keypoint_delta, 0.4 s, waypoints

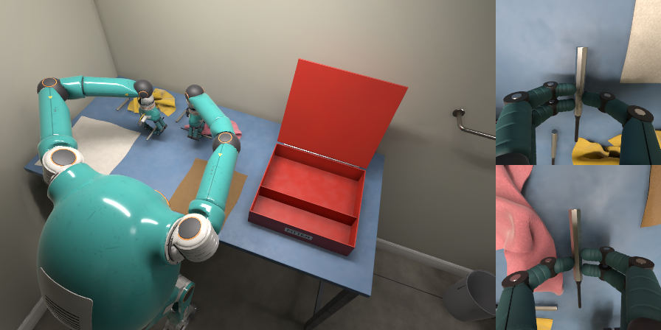R -145 1018 929, 0 100 1, -35 1 -94, 8, tips 0 -14 129, 12 11 131, -12 11 131. L -340 1017 939, 1 100 0, -95 0 33, 6, tips 0 13 130, 12 -11 131, -12 -11 130. Base. Camera 1053, 6 79 61, 100 -7 0

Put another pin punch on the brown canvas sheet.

R533499437495500493501500507t500503498i500497498m500497499 L522501460512499505491499494t500496498i500504498m500503499
